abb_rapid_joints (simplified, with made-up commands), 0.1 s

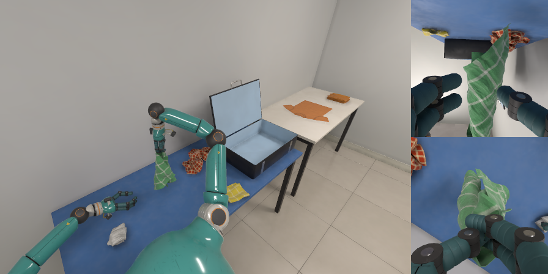R joints 162 73 -101 80 -58 108 89, 504 -251 384, 7 -1 -100, -67 74 -5, 0, tips 0 5 141, 12 -6 141, -12 4 148. L joints 92 64 -61 106 -36 31 26, 504 -40 183, 0 -97 -25, 100 -1 0, 36, tips 0 27 145, 12 -26 147, -12 -26 147. Torso joints 367. Base. Camera -267 97 1011, 64 -53 -56, -65 -76 -1
T_ROB_R: MoveAbsJ [161.9,72.9,-101.0,80.5,-58.3,107.6,88.7], v10, fine, tool0;
T_ROB_R: g_MoveTo 0.0;
T_ROB_R: Set_thumb [0.0,4.6,141.0];
T_ROB_R: Set_index [11.5,-5.6,141.4];
T_ROB_R: Set_middle [-11.5,4.1,148.2];
T_ROB_L: MoveAbsJ [92.0,63.7,-61.3,106.0,-36.5,31.4,26.1], v10, fine, tool0;
T_ROB_L: g_MoveTo 35.5;
T_ROB_L: Set_thumb [0.0,26.6,145.4];
T_ROB_L: Set_index [11.5,-26.1,147.0];
T_ROB_L: Set_middle [-11.5,-25.9,146.8];
Set_torso [367.2];
Set_base [0.0,0.0,0.0];

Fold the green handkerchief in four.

T_ROB_R: MoveAbsJ [162.7,72.9,-102.1,80.5,-57.9,107.1,100.6], v50, fine, tool0;
T_ROB_R: Set_thumb [0.0,27.1,123.6];
T_ROB_R: Set_index [11.5,-19.8,132.3];
T_ROB_R: Set_middle [-11.5,-25.4,130.0];
T_ROB_L: MoveAbsJ [92.3,62.9,-61.8,105.8,-37.0,30.8,26.2], v40, fine, tool0;
T_ROB_L: g_MoveTo 35.8;
T_ROB_L: Set_thumb [0.0,26.9,145.5];
T_ROB_L: Set_index [11.5,-26.3,146.9];
T_ROB_L: Set_middle [-11.5,-26.0,146.7];
Set_base [0.1,0.0,0.0];
